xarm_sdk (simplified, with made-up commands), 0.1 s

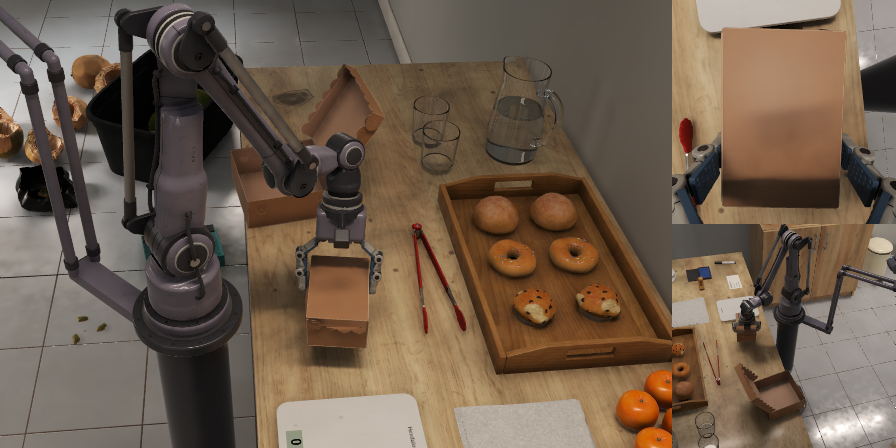R 204 -137 96, -25 -18 -95, -59 81 0, 101. Camera -571 -701 1050, 61 45 -65, 62 -79 4
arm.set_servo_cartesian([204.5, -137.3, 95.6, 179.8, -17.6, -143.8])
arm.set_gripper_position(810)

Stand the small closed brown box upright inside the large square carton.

arm.set_servo_cartesian([211.6, -113.2, 121.1, 179.8, -17.6, -134.1])
arm.set_gripper_position(777)
